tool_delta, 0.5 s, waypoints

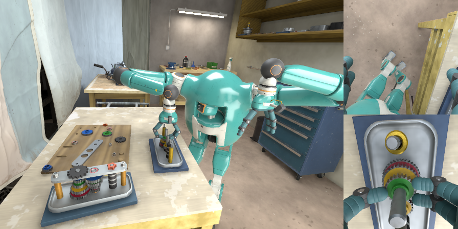R 2 433 790, -4 100 -2, 98 4 22, 29, tips 0 -25 130, 12 21 131, -12 22 131. L 351 285 631, 0 100 0, -95 0 -31, 126, tips 0 75 145, 12 -74 147, -12 -74 147. Base. Camera 503, 3 36 93, 100 -7 0

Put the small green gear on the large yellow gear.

R500500502500499500508t500496500i500505500m500505500 L500501500500500500500 B500500500
